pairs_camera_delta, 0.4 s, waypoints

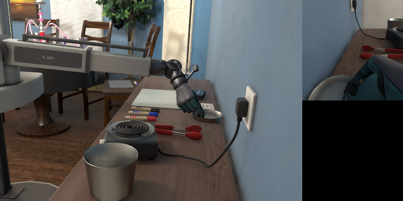R 198 48 1155, 61 79 8, -24 27 -93, 2, tips 16 32 122, 15 66 123, 7 32 73, -8 28 65, -17 31 57. Camera 404, 3 -96 -29

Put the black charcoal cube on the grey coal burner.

position x=+1 y=-12 z=-4 grip=-2 thumb thumb_x=+1 thumb_y=+15 thumb_z=-5 index index_x=+2 index_y=-15 index_z=-3 middle middle_x=+0 middle_y=+0 middle_z=-3 ring ring_x=+0 ring_y=+1 ring_z=-2 little little_x=+1 little_y=+0 little_z=+1
